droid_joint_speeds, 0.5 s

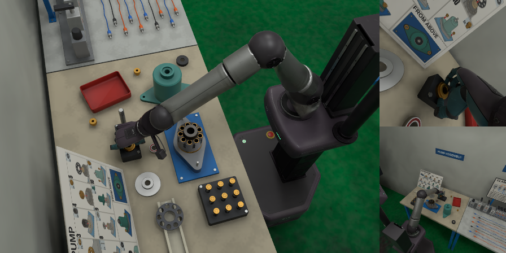R joints -4 39 0 84 -38 24 29, 687 -1 887, 1 -25 -97, 100 1 0, 23, tips 16 20 106, 17 72 107, 6 44 72, -10 40 64, -21 39 57. Torso joints 595. Base. Camera 686 576 2022, -17 -46 -87, -96 28 4

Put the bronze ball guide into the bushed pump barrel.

[0.02, -0.11, 0.06, -0.01, 0.05, 0.12, -0.07, 0.91, 0.000, 0.000, 0.000, 0.000, -0.002, 0.001, 0.000, 0.000, -0.009, 0.000, 0.000, -0.009, 0.000, 0.002, -0.007, 0.000, 0.000, 0.000, 0.000]
